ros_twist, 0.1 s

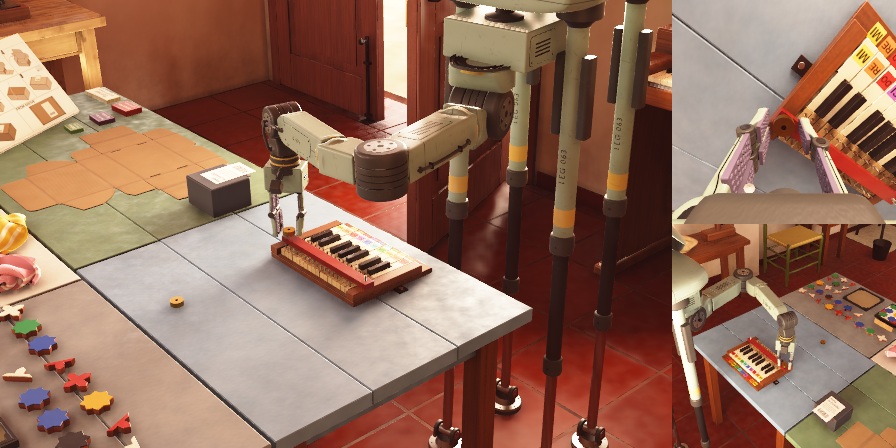R 492 -308 65, 0 -1 -100, -49 87 0, 37. Base. Camera 1759 1063 999, -64 -62 -45, -68 73 -3

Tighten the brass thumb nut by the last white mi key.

twist: {linear: {x: 0.001, y: -0.001, z: 0.004}, angular: {x: -0.01, y: 0.00, z: 0.57}}
gripper: {position: 0.000}
cmd_vel: {linear: {x: 0.000, y: 0.000}, angular: {z: 0.00}}
